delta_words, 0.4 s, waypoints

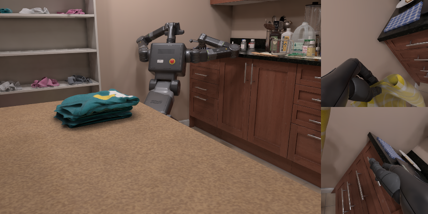R 370 244 2770, 3 96 29, 11 -29 95, 0, tips 65 95 80, 23 81 105, 5 84 111, -14 79 106, -31 69 91. L 126 160 2874, 6 98 20, -27 21 -94, 0, tips 16 -38 125, 19 -53 126, 4 -53 125, -12 -47 121, -28 -49 109. Base. Camera 1122, 0 26 97, 100 1 0

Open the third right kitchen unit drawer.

R left 5 up 6 near 7 tipaway 1i500500500m500500500r500501501l500500500 L left 5 up 5 near 7 tipaway 1 close 1t502474489i500515494m500506497r501501499 B422519500
